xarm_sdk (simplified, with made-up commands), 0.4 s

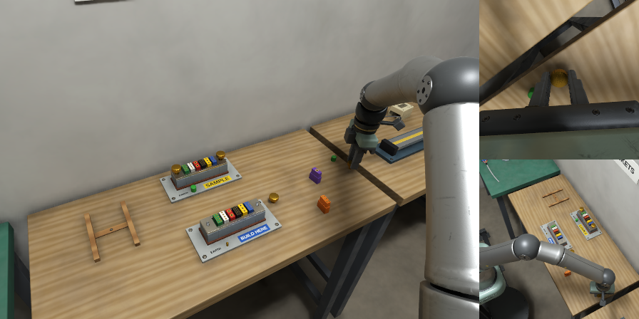R 536 -370 39, 0 0 -100, -87 49 0, 25. Camera 83 303 632, 66 -40 -64, -49 -87 3
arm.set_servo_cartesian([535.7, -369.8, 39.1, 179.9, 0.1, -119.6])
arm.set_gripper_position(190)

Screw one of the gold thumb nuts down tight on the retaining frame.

arm.set_servo_cartesian([531.5, -297.7, 86.5, 180.0, 0.0, -98.1])
arm.set_gripper_position(0)
